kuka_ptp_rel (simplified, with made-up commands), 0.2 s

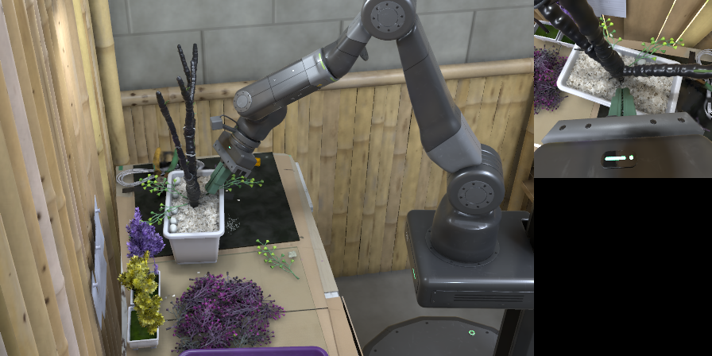R joints 9 37 87 42 31 111, 634 -65 870, 55 26 -79, 45 -89 2, 2. Torso joints 371. Base. Camera 475 1307 1906, 2 -81 -59, -100 -2 0

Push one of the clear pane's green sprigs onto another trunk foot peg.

GRIP(0.1)
